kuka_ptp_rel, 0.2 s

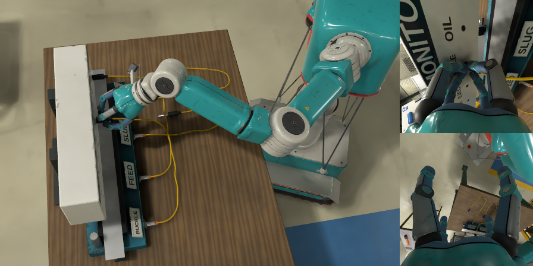R joints 132 28 -54 78 127 -115 6, 290 12 338, 0 0 -100, 0 100 0, 126, tips 0 -73 123, 72 0 123, 0 72 123, -72 0 123. L joints 69 88 -45 78 -109 64 -104, 610 603 189, 71 26 -66, -20 -82 -53, 6, tips 0 12 120, 4 0 117, 0 -7 118, -18 0 123. Torso joints 324. Camera 293 1124 1131, 7 -50 -87, -97 -24 6

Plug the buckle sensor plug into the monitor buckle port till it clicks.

R: PTP_REL {A1 0.01, A2 0.04, A3 0.03, A4 0.08, A5 0.04, A6 0.01, A7 0.06}
L: PTP_REL {A1 -0.17, A2 0.42, A3 0.08, A4 0.70, A5 0.07, A6 0.07, A7 0.41}
L: GRIP(9.5)
L: SET_thumb({thumb_x 0.0, thumb_y 3.1, thumb_z 0.5})
L: SET_index({index_x 3.2, index_y 0.0, index_z 0.1})
L: SET_middle({middle_x 0.0, middle_y -3.7, middle_z -0.3})
L: SET_ring({ring_x -3.4, ring_y 0.0, ring_z -0.9})
